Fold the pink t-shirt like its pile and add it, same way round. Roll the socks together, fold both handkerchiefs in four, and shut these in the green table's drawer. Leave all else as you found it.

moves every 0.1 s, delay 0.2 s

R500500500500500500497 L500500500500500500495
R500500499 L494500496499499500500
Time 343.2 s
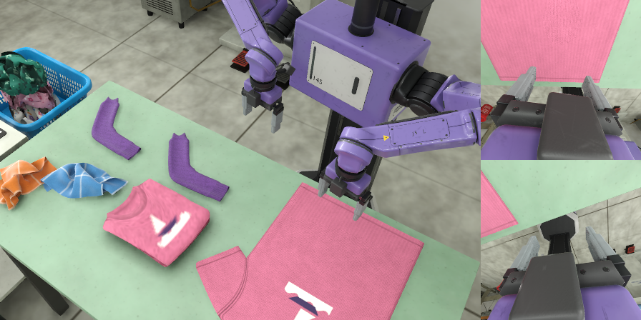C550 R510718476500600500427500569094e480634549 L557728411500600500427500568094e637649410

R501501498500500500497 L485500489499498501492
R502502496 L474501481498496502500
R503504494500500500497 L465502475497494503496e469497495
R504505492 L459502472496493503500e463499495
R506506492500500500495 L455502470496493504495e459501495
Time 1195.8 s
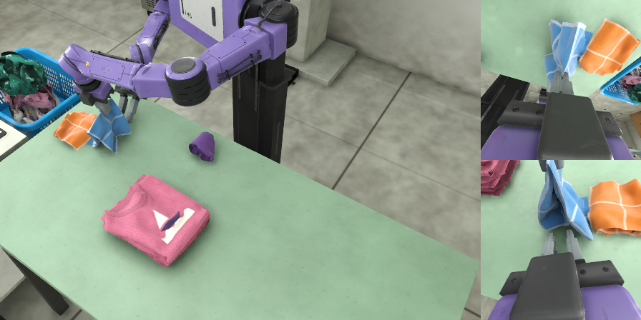C550 R400749508476558422404500529024e427714633 L394727497508598519407500536003e465661450

R496501491
hold
hold
R500499500
R500499500
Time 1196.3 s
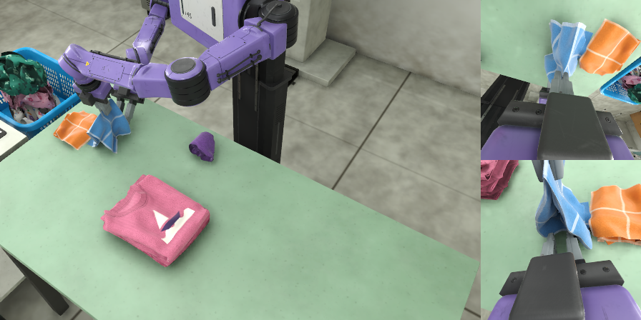C550 R399750505476558422404500529024e424715630 L394727497508598519407500536003e465661450

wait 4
R498500500
R496501500
R494501500
R494501499
R494500496
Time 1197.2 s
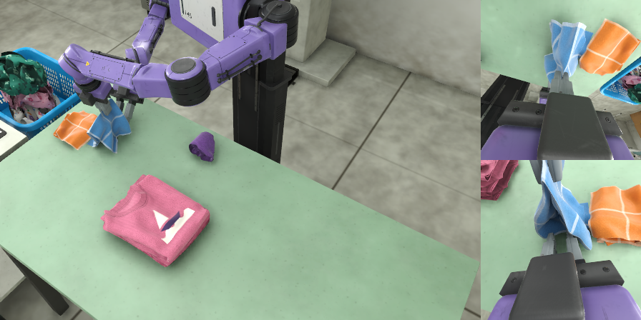C550 R398750505476558422404500529024e423715630 L394727497508598519407500536003e465661450

R495500493
R495499490
R495500489501500500497
R495499489
R496499490
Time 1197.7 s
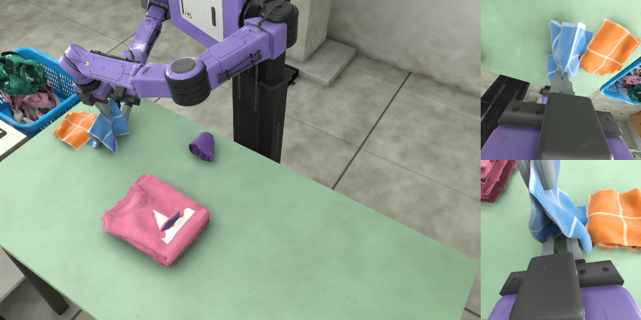C550 R395750502476558422404500529024e421717627 L394727497508598519407500536003e465661450

R497499492
R499498494e494501495
R499497496
R499496498
R499494498
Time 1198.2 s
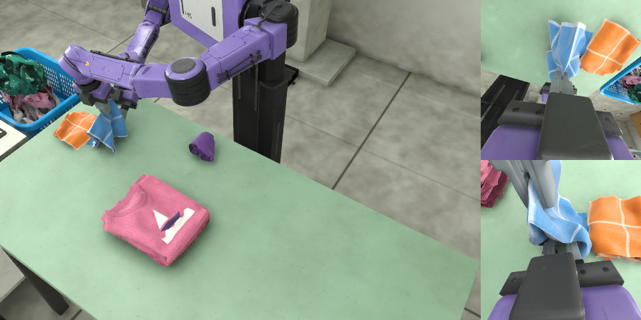C550 R394749498476559423404500529021e419718623 L394727497508598519407500536003e465661450

R500492498
R500491498
R500491499
R500493499
R500494499
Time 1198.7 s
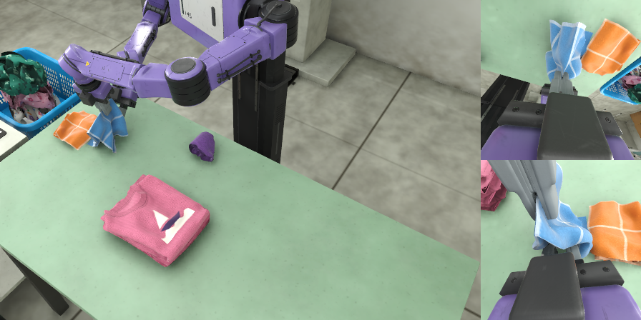C550 R393746497476559423404500529021e418718623 L394727497508598519407500536003e465661450

R500496499
hold
hold
hold
hold
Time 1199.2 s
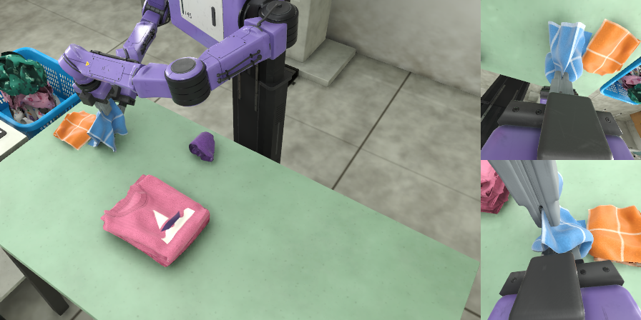C550 R393744497476559423404500529021e418718622 L394727497508598519407500536003e465661450

hold
R499500501500500500507
R498500501500500500512
R497500501
R496501501500500500506
R496501501
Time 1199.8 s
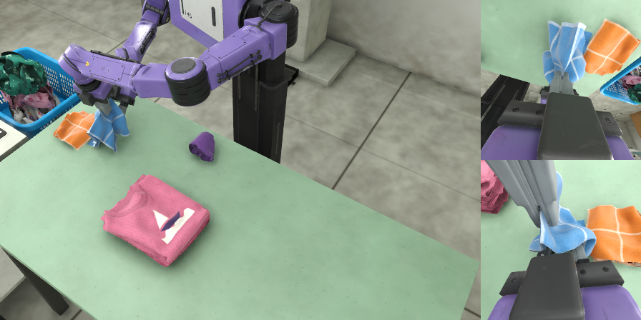C550 R393744497476559423404500529033e418718622 L394727497508598519407500536003e465661450

R496501502500500500505
R496501502
hold
R498500500
hold
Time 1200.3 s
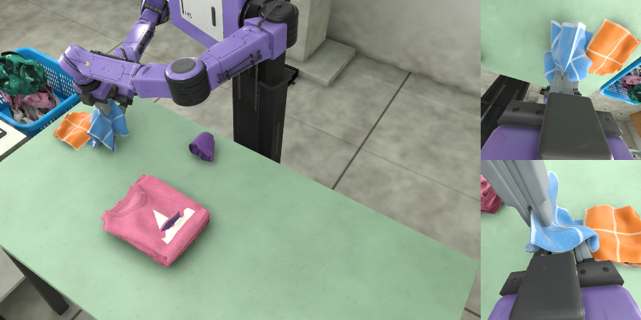C550 R391745498476559423404500529044e417717623 L394727497508598519407500536003e465661450

hold
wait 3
R500500500500500500494
hold
R501500500
hold
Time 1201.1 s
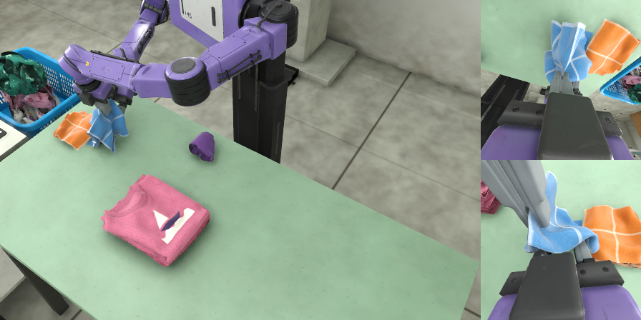C550 R391745498476559423404500529038e416717623 L394727497508598519407500536003e465661450

R501499500500500500495
hold
R501499499500500500494
hold
R502499499500500500495
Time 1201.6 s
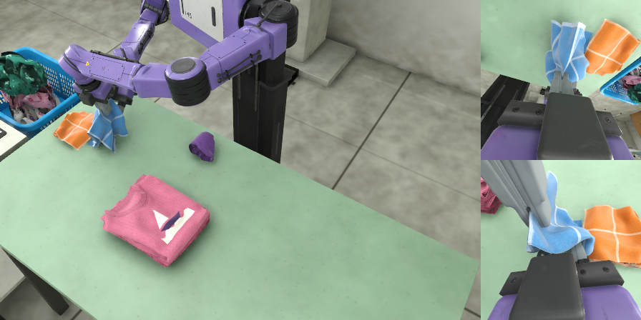C550 R391745498476559423404500529027e416717623 L394727497508598519407500536003e465661450

hold
R502499499500500500494
hold
R501499499
hold
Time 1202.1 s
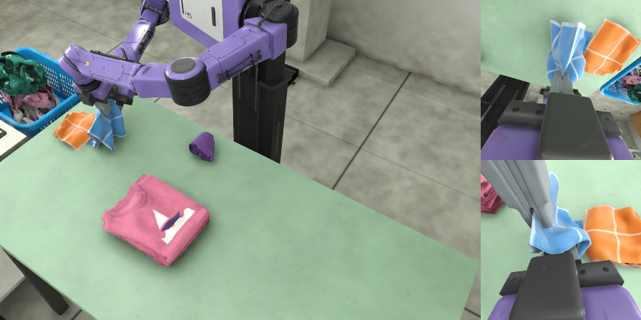C550 R391744497476559423404500530016e417718622 L394727497508598519407500536003e465661450

R501499500500500500495
R501499500
hold
hold
R500499500499500500497
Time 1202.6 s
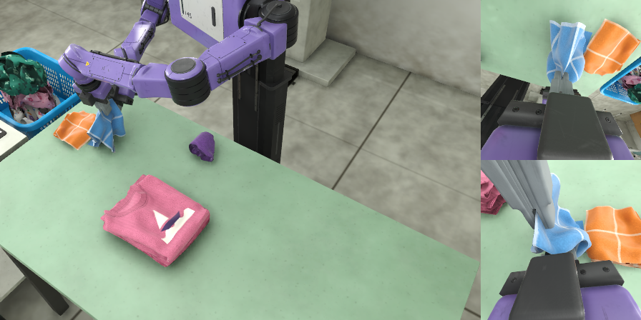C550 R392744497476559423404500530011e417718622 L394727497508598519407500536003e465661450

R501499499499500500497
R501500500500500500500
R501500500
hold
hold
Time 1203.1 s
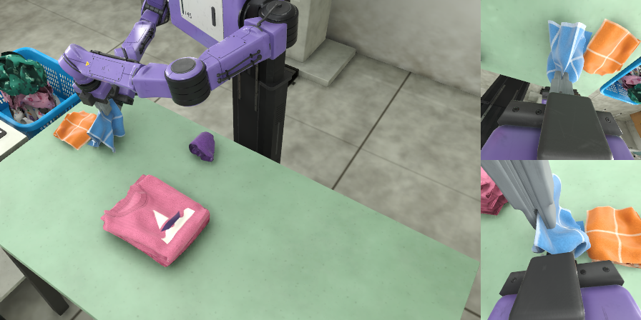C550 R392744497476559423404500530006e417718622 L394727497508598519407500536003e465661450

R500500500500500500495
hold
hold
hold
hold
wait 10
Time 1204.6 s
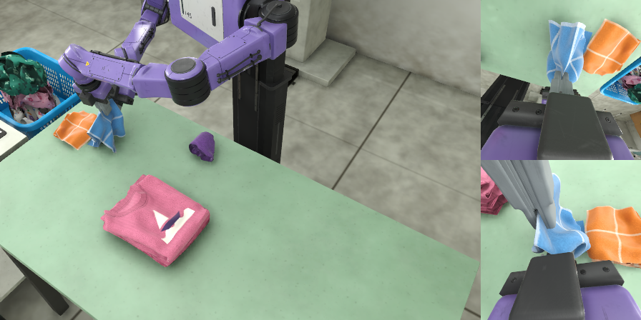C550 R392744497476559423404500530006e417718622 L394727497508598519407500536003e465661450

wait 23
R500502500
R500503500
R501505500
R501505500
R500505500
R500504500
R500504501
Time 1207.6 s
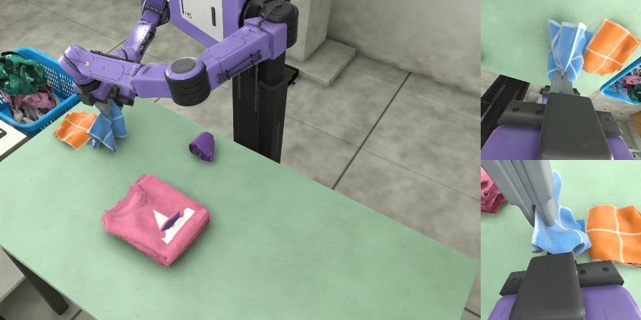C550 R392746497476559423404500529006e418718622 L394727497508598519407500536003e465661450

hold
hold
R500500500
hold
hold
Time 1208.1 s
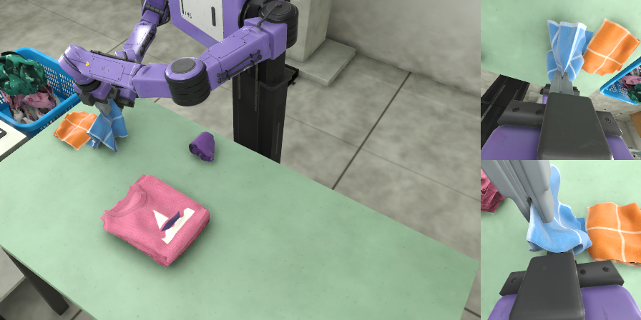C550 R392747497476559423404500530006e418718623 L394727497508598519407500536003e465661450

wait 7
R500501500
R501502500
R501504500
R501505501
R500505501
R500505501
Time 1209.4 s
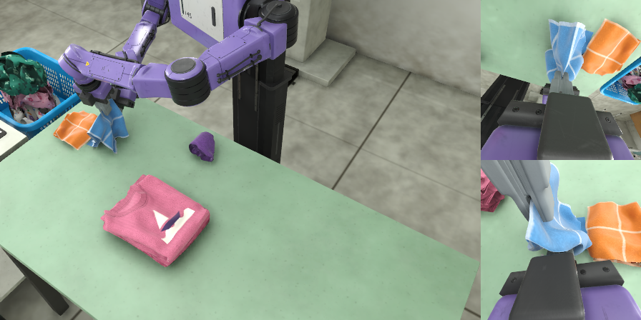C550 R392748497476559423404500529006e418718623 L394727497508598519407500536003e465661450

R500504501
R501504501
L500499500
hold
hold
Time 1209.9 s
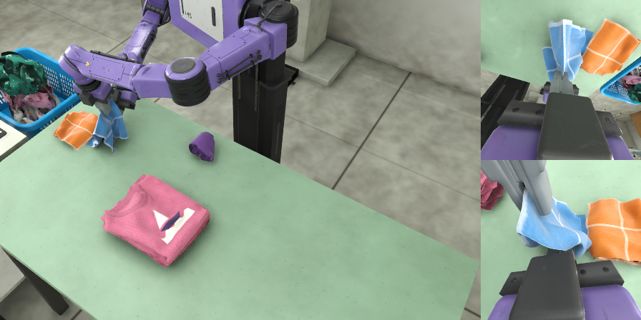C550 R392750498476559423404500530006e419718623 L394727497508598519407500536003e465661450

hold
hold
hold
hold
hold
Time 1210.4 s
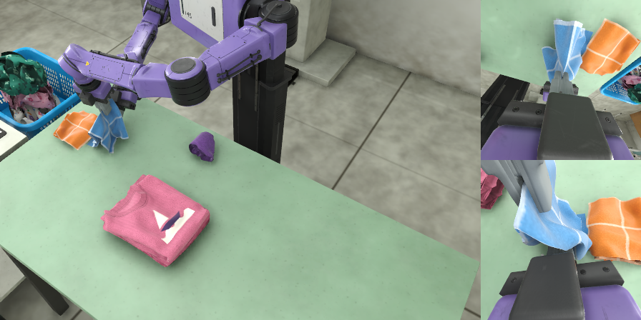C550 R393750498476559423404500530006e419718623 L394727497508598519407500536003e465661450

hold
hold
hold
hold
hold
hold
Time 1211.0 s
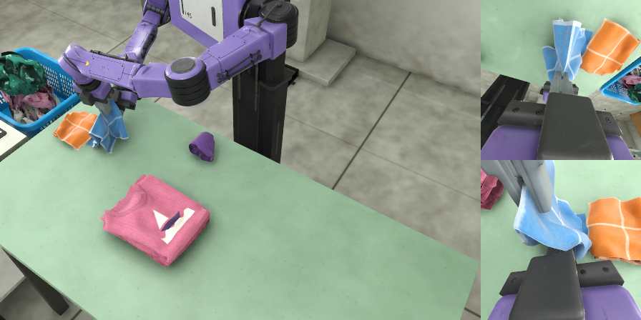C550 R392750498476559423404500530006e419718623 L394727497508598519407500536003e465661450

hold
hold
hold
hold
hold
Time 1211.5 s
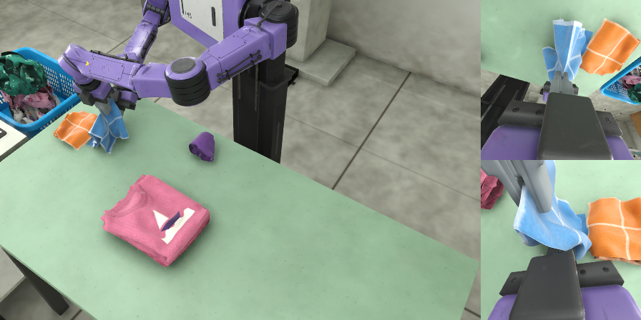C550 R393750498476559423404500530006e419718623 L394727497508598519407500536003e465661450

hold
hold
hold
R500500500
hold
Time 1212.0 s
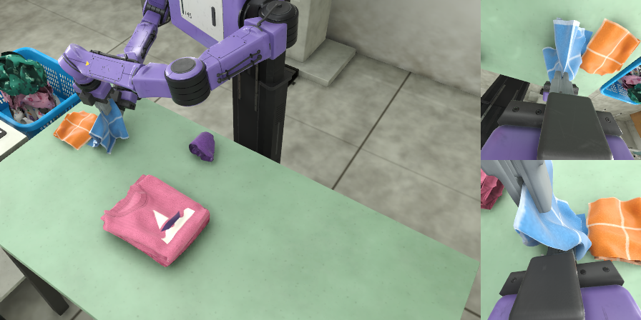C550 R392750498476559423404500530006e419718623 L394727497508598519407500536003e465661450

hold
hold
hold
hold
hold
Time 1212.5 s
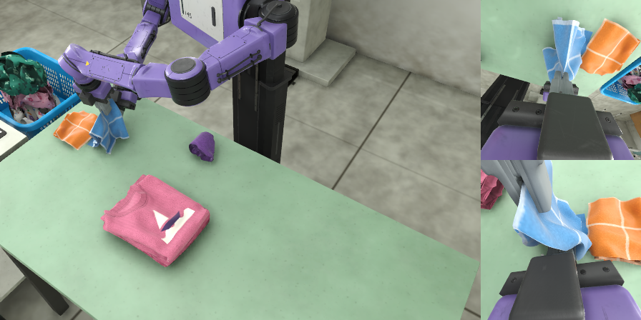C550 R392750498476559423404500530006e419718623 L394727497508598519407500536003e465661450

hold
hold
hold
hold
hold
hold
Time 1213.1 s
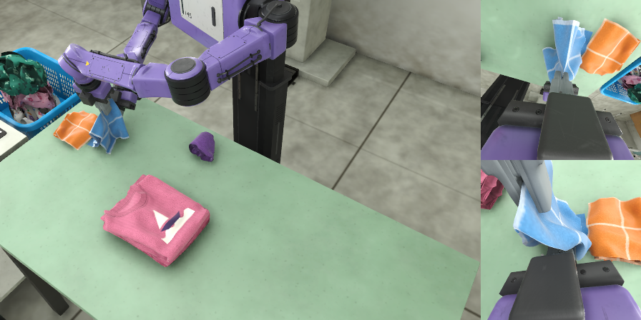C550 R392750498476559423404500530006e419718623 L394727497508598519407500536003e465661450

hold
hold
hold
hold
hold
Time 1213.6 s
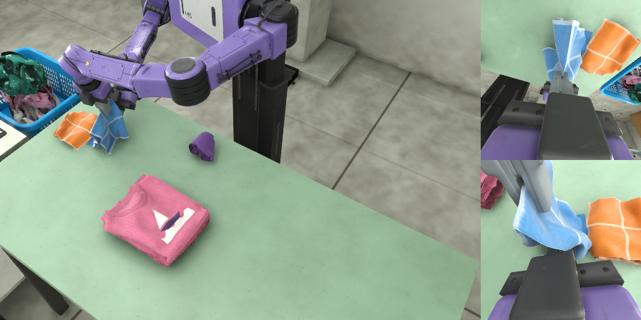C550 R392750498476559423404500530006e419718623 L394727497508598519407500536003e465661450

hold
hold
hold
hold
hold
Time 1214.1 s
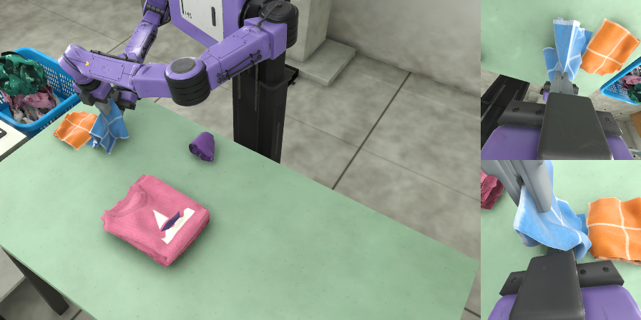C550 R392750498476559423404500530006e419718623 L394727497508598519407500536003e465661450

hold
hold
hold
hold
hold
hold
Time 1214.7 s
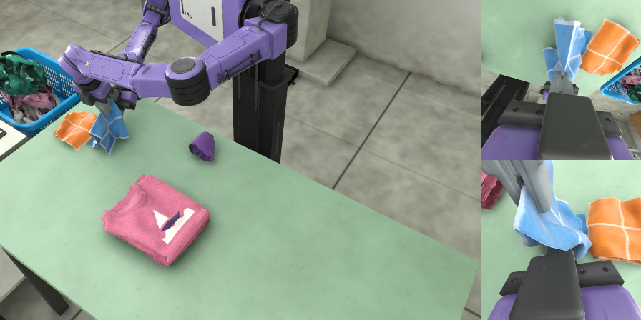C550 R392750498476559423404500530006e419718623 L394727497508598519407500536003e465661450

hold
hold
hold
hold
hold
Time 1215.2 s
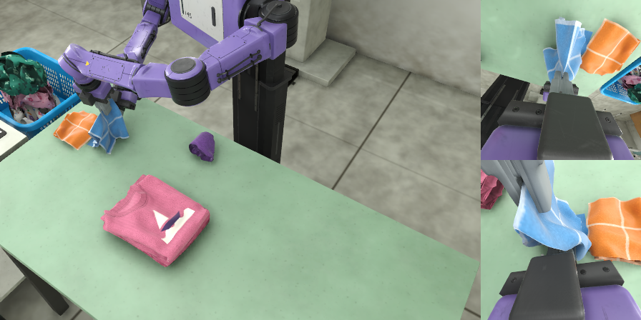C550 R392750498476559423404500530006e419718623 L394727497508598519407500536003e465661450

hold
hold
hold
hold
hold
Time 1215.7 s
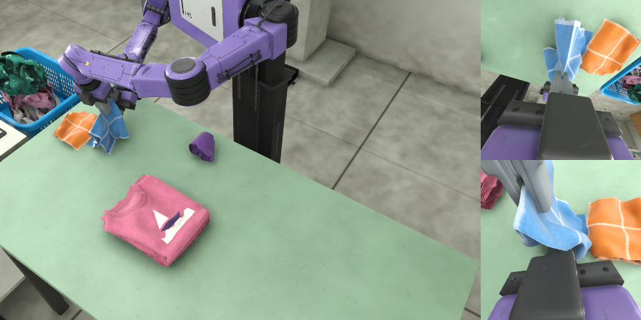C550 R392750498476559423404500530006e419718623 L394727497508598519407500536003e465661450

hold
R499500500 L500500501
R498500499 L500500503
L500500504
R497500499 L500499505
R497500499 L499499506
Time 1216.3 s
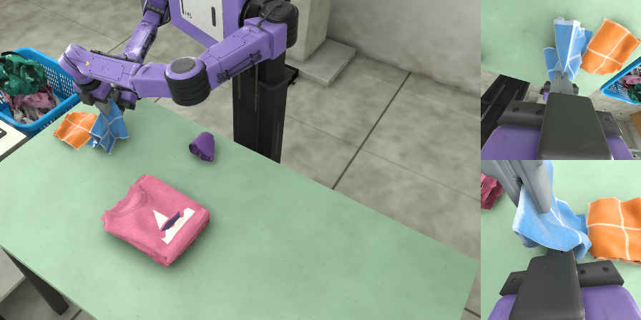C550 R392750497476559423404500530006e418718623 L394727498508598519407500536003e465661451

R496500499 L499499506
R497500499 L499499507
R496500499 L499499507
R496500499 L499499507
R496500499 L499500507
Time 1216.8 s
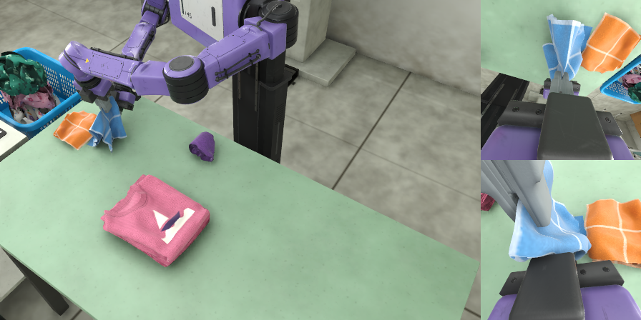C550 R391750497476559423404500530006e417718622 L394727500508598519407500536003e463660452

R497500499 L500500506
R497500499 L500499506
R497500500 L500499505
R497500499 L500499505
hold
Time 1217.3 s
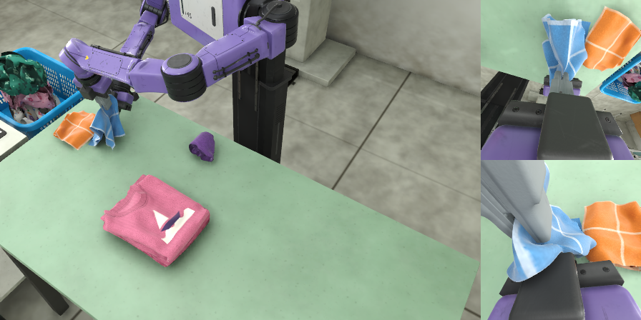C550 R389750497476558422404500529006e416717622 L393727503508598519407500536003e462660453

hold
L501501502
hold
hold
hold
